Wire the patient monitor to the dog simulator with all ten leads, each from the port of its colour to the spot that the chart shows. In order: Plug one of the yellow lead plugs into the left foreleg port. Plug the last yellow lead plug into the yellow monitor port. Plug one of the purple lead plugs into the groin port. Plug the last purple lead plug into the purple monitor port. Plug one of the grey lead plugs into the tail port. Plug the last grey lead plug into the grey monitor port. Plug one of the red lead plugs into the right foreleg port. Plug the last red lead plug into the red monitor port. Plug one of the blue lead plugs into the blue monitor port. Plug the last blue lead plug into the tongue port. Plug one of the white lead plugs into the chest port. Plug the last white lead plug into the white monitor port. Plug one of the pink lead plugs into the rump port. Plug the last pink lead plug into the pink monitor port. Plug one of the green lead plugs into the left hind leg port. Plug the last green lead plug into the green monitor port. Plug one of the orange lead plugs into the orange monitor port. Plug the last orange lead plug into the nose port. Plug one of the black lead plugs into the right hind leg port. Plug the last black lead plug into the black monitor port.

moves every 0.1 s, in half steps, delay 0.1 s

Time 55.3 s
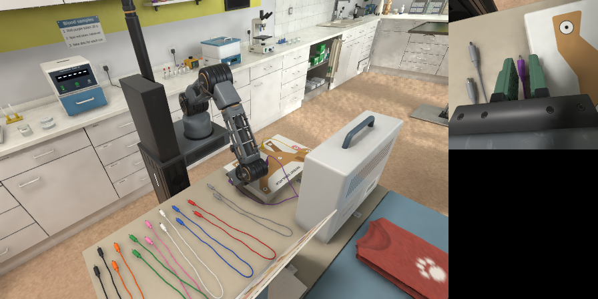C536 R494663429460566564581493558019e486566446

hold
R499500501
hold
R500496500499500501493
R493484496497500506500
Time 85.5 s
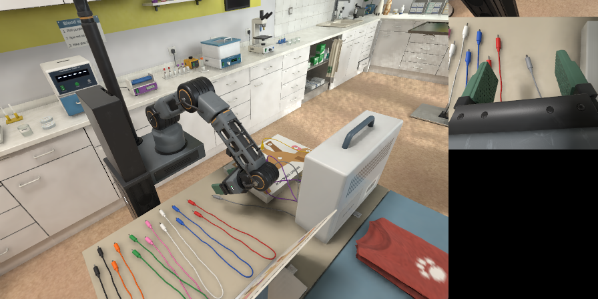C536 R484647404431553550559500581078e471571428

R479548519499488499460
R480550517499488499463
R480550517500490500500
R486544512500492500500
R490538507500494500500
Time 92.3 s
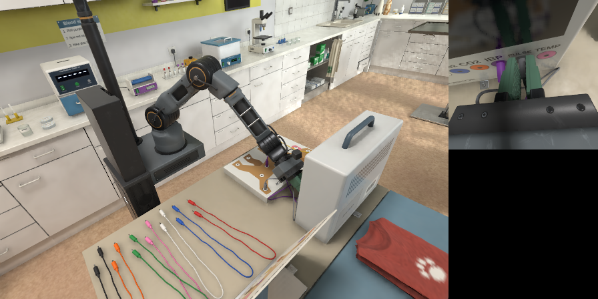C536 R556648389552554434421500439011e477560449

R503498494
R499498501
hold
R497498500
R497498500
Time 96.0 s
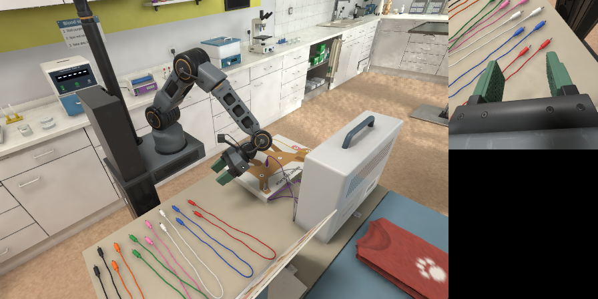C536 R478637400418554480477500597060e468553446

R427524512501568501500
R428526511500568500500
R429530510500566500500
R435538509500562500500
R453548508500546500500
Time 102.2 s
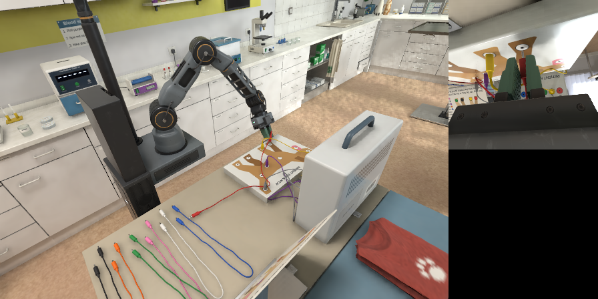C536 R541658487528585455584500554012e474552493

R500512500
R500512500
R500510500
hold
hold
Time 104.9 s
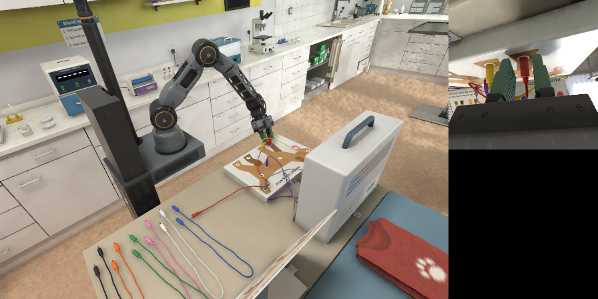C536 R541662487528585455584500554027e475553493

R488404519
R486392520
R482396519503498503534
R458412512516488512500
R429430504529478522500
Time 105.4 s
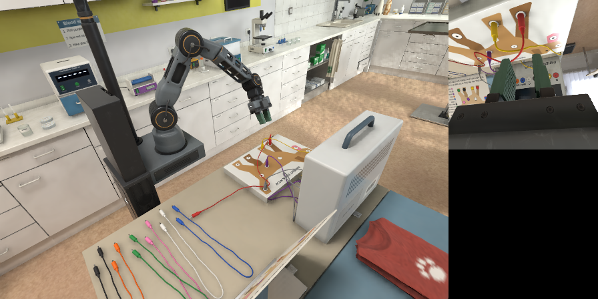C536 R537636492529585456584500554027e460542490

R408448494539472532500
R398466490542468538500
R394476483539464540500
R391480469533460541500
R390488446526456536500
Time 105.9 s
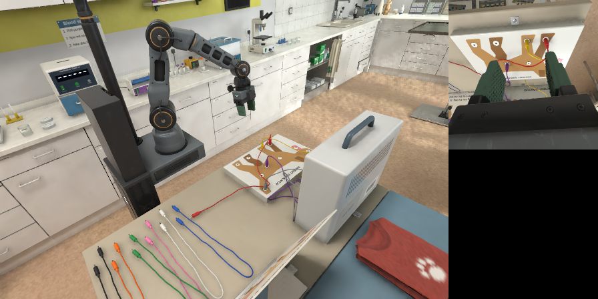C536 R513623490508599492566501575061e436532479

R393498424517452528500
R405508408507450518500
R414516397502448510500
R419520391499450504500
R421520387497450503500
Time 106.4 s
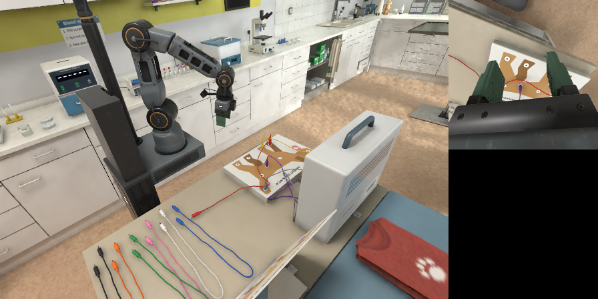C536 R486623469486599505526499596061e420531477

R423522387496450504500
R428524385496452510500
R437530381495454520500
R446536375491456533500
R461538376484462545500
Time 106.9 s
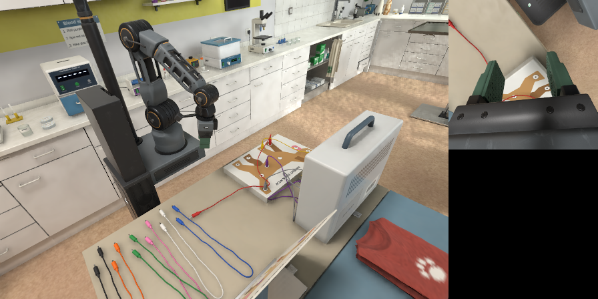C536 R466629439479598496481500598061e420531479

R474540377480466553500
R481542379474470556500
R487542381470472554500
R490550384467470551500
R491558391468472547500
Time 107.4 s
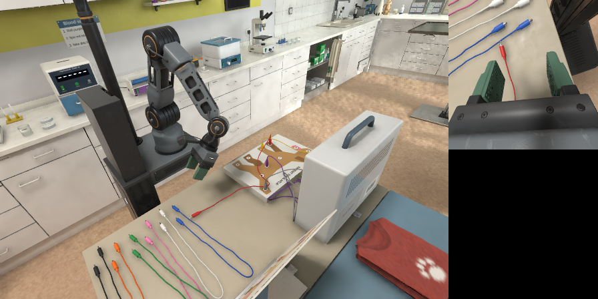C536 R459639409445579472454499589061e446537457

R495556428478482531500
R498548467489490514500
R498530490
R500512497497498500500
hold
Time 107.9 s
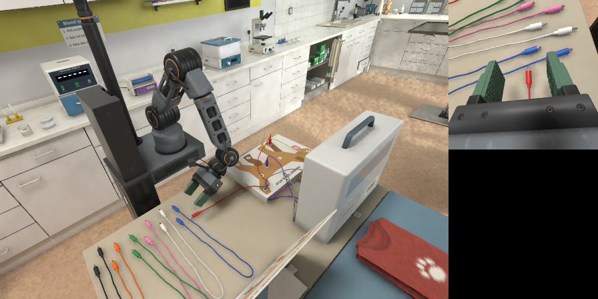C536 R457653390432553449440499580061e462551441

hold
hold
hold
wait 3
R501510499500502500463
R503522500500504500500
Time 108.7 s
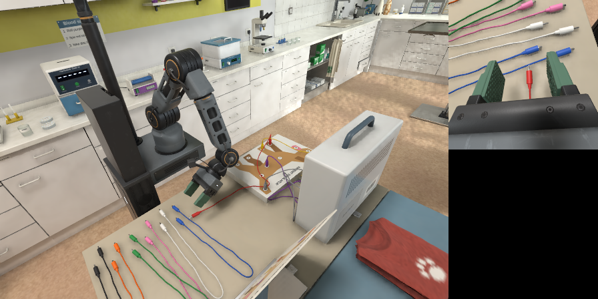C536 R457653389433553449439500579061e462551441

R501538501500506500500
R500550500500508500500
R501548499500508500500
R501540499
R501536501500502500500
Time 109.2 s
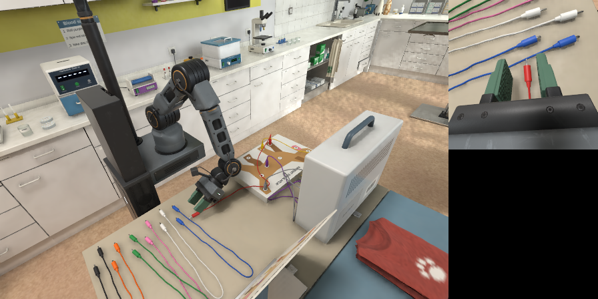C536 R457663389430553453444500583032e467559436

R500532500
R500524500
R500514500500500500477
R500508500
hold
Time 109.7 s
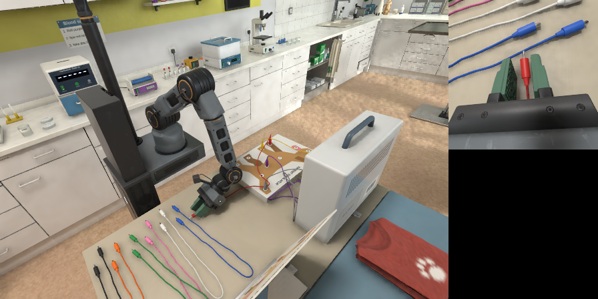C536 R457671389429553453445500584024e471565433

hold
R500504500
hold
hold
hold
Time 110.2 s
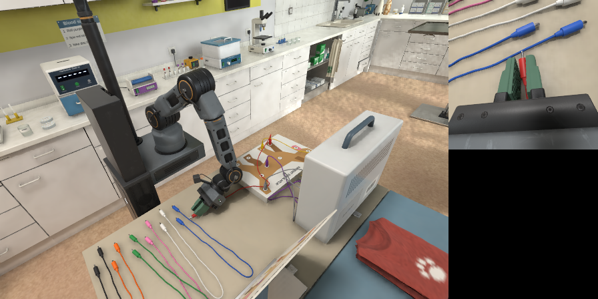C536 R457671390429552454445500584012e471565433

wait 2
R501490499
R501470499
R500442500
R501420501
R514414505500496500500
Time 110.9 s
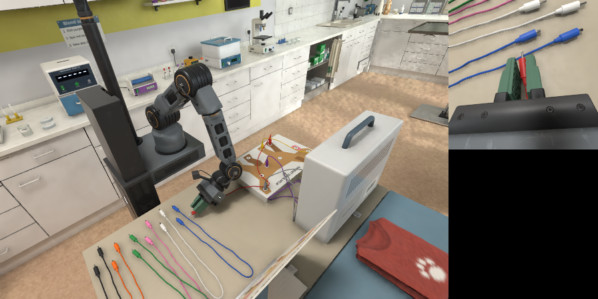C536 R458664389429553453445500583012e468560436

R533412512500488500500
R564422526500478500500
R594434535500468500500
R609442539499462501500
R615446542499460501500
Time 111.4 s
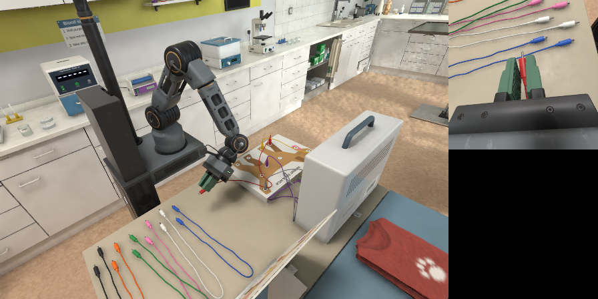C536 R471642394438553443432500574012e461546451

R617454544500460500500
R621462545500458500500
R627474548500456500500
R627486548500456500500
R627494548500456500500
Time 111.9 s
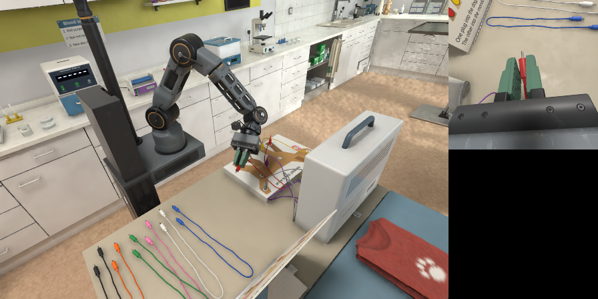C536 R504630407464553423409500542012e464544464

R631498549501454499500
R628500549501454499500
R628500549500456500500
R629502550499456499500
R631502552499454499500
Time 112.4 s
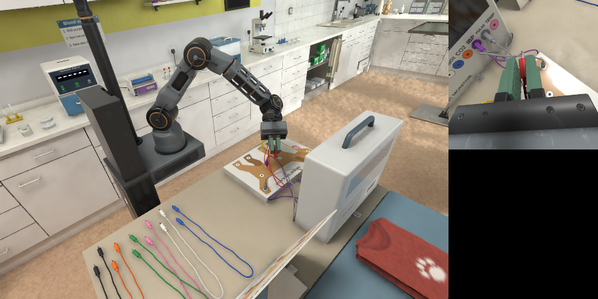C536 R539629420498553415400499502012e474550471

R629502553500454500500
R629500553501454499500
R629500553501454499500
R629502553500454500500
R624514551499456499500
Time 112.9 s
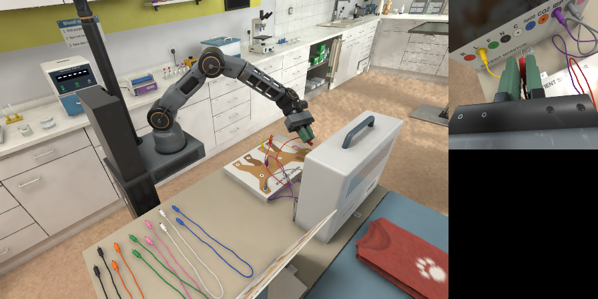C536 R574629435533553422408500461012e484560475

R614530544500460497500
R585562521501472499500
R551586496500486500500
R531576477
R525552469
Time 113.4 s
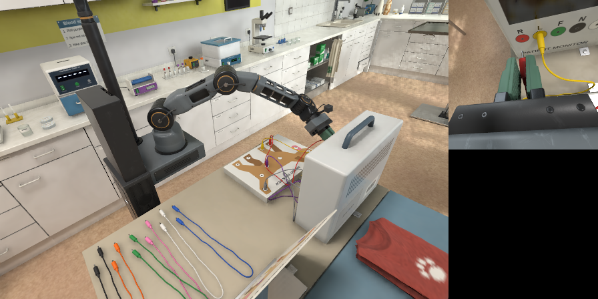C536 R600641443553553434423499437012e495579476

R519528474
R512510484
R506500491
hold
hold
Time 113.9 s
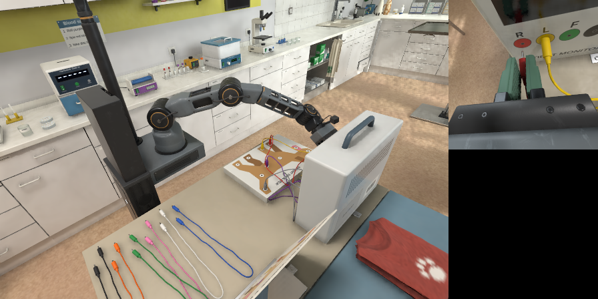C536 R604648438554553435423500436012e499589473

hold
R503502494
R507502490
R507502490
R506500491
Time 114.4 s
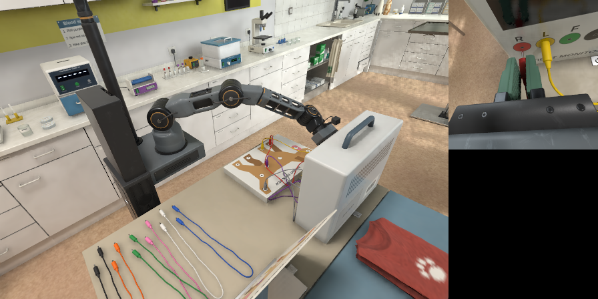C536 R605648436554553435423500436012e499590473

R506500491
R508500491
R506502494
hold
hold
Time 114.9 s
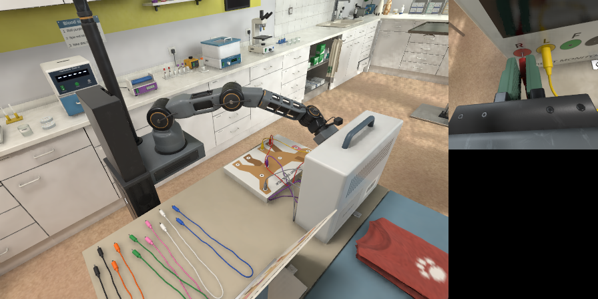C536 R606648434554553435423500436012e500593472

R510500490
R515500484
R515502481500498497500
R514502483
hold
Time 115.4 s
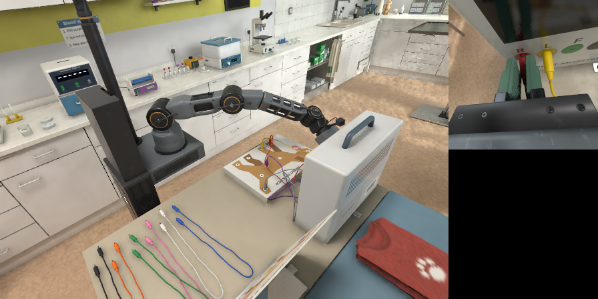C536 R608648433554554435423500436012e500597471

hold
R503500497
R499500501
R497500503
R499500501
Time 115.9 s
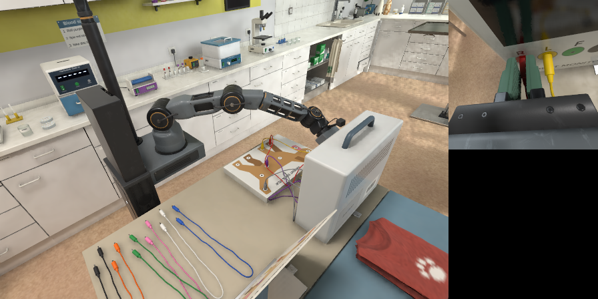C536 R608648433555553435423501436012e500596471

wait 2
R499500501
R499500501500500500511
R500500500
R501500499500500500515
hold
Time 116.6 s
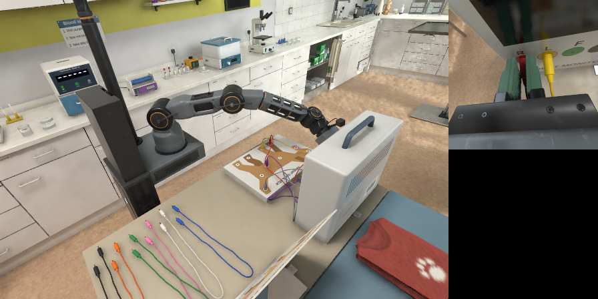C536 R608648433555553435424501436013e500596471

R500500497
hold
R500496500
R494480509
R486460517
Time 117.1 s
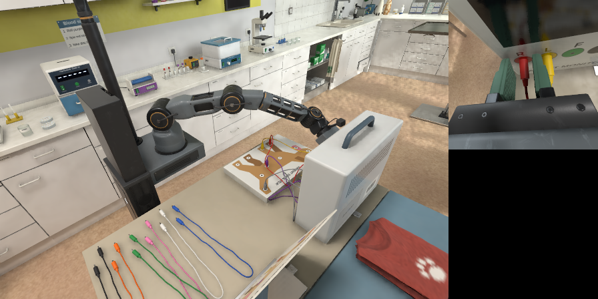C536 R608648432555553435424500436027e500596471

R476432524500502500500
R464414526500506503534
R432428509501524501500
R398454487500546500500
R379482469500560500500
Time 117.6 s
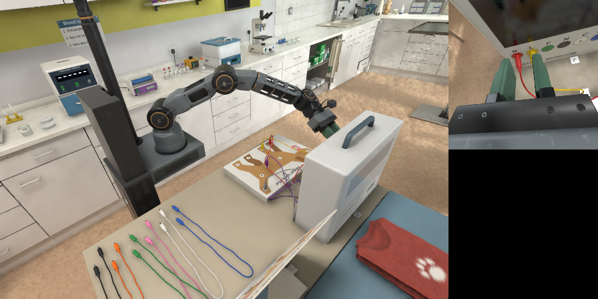C536 R596630437546553429416501445027e494576474

R369496462501566501500
R366502460501568501500
R365504458501570501500
R365504461500570503500
R365504464500570503500
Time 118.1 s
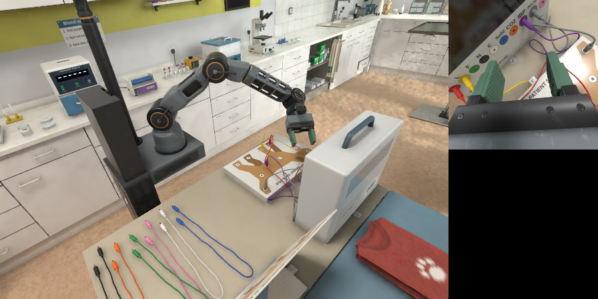C536 R560629426497553416400501504061e487563473

R367504465500570500500
R368504467500570500500
R369502468500568503500
R368502469501568501500
R368504469501570501500
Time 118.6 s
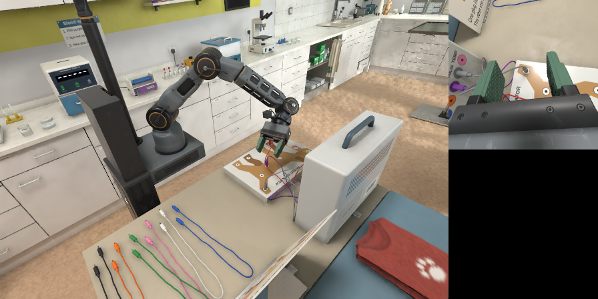C536 R524629417447553434422501562061e481557466

R371504472501570501500
R372508474501568501500
R372512474500568500500
R374518472500570500500
R378526473501568501500
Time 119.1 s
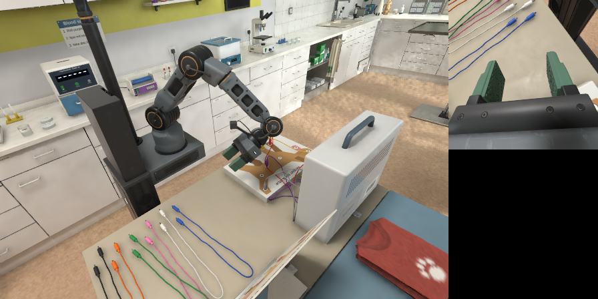C536 R488631410418554479475501597061e471552453

R381532473501568501500
R379534472500568500500
R379534472500568500500
R381536473500566500500
R386542473500564500500
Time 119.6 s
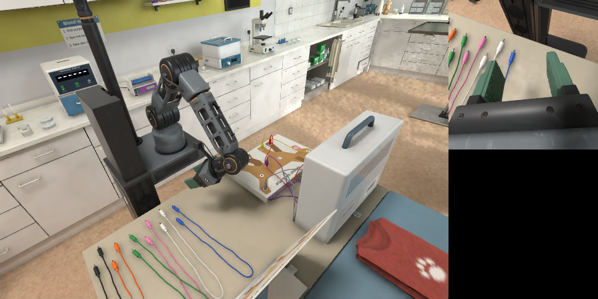C536 R455640402422553532538500592061e458553435

R396550475500560500500
R433552483500538500500
R469548492500518500500
R493530499
hold
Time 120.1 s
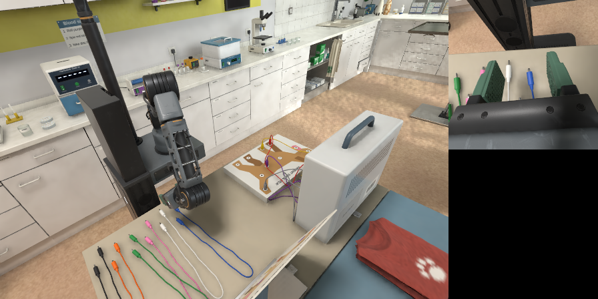C536 R436653398440553560570500571061e446561420

hold
hold
R501510499500498500463
R501522499
R503538500500496500500
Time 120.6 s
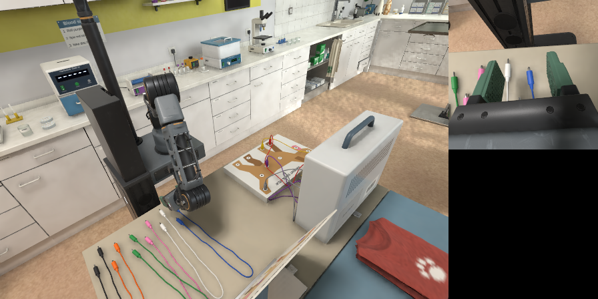C536 R436655398439553559569500572061e446562419

R504548499500494500500
R503548500
R503542500500498500500
R500536500
R500530500
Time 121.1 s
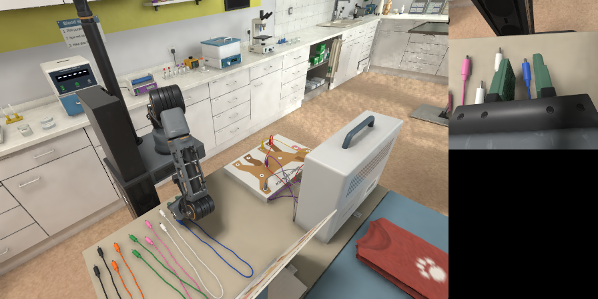C536 R437667398437553557567500574024e449570414

R500524500
R500516500499498499477
hold
R500504500
R500504500500500500500
